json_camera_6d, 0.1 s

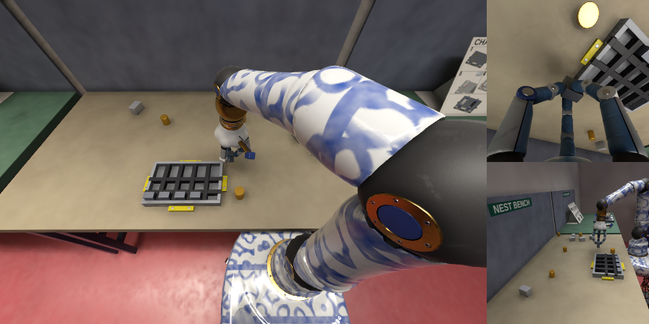R -39 -27 573, -7 49 87, -100 0 -8, 16, tips 0 -14 145, 15 7 146, -16 8 146. Base. Head 0 55. Camera 1416, 0 -57 -82
{"arm": {"position": [-0.039, -0.027, 0.573], "rotation": [0.042, 0.871, -0.490, -0.997, 0.001, -0.084], "gripper": 0.016, "thumb": [0.000, -0.014, 0.145], "index": [0.015, 0.007, 0.146], "middle": [-0.016, 0.008, 0.146]}, "base": [0.000, 0.000, 0.000], "head": [0.001, 0.961]}

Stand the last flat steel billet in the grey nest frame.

{"arm": {"position": [-0.064, 0.021, 0.544], "rotation": [0.018, 0.854, -0.520, -0.996, -0.030, -0.085], "gripper": 0.001, "thumb": [0.000, -0.008, 0.142], "index": [-0.002, 0.003, 0.138], "middle": [0.000, 0.002, 0.138]}, "base": [0.000, 0.000, 0.000], "head": [-0.002, 0.960]}
